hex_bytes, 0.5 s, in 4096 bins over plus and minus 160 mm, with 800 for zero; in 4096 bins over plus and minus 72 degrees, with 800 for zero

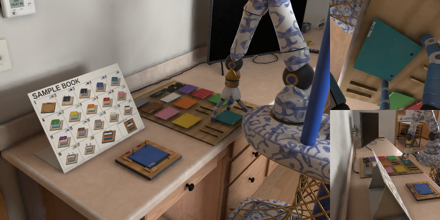R 292 705 1345, 1 100 0, -78 0 63, 142, tips 0 -112 126, 69 40 147, -69 40 147. Base. Camera 1492, 0 45 89, 100 -1 0

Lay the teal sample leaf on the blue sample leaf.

8008008008008008000AE8008008006E67698368FF76D82F800800800
